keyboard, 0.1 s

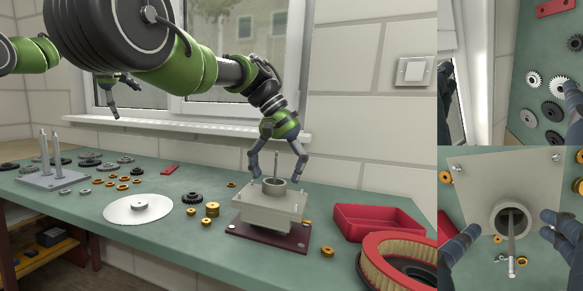R 137 179 533, 0 100 0, -90 0 43, 71, tips 0 -45 145, 12 44 146, -12 44 147. L -348 27 915, 28 72 63, -32 69 -65, 126, tips 0 75 145, 12 -74 147, -12 -74 147. Base. Camera 315, 0 21 98, 100 -2 0

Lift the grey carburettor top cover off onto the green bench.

R> f4 x10
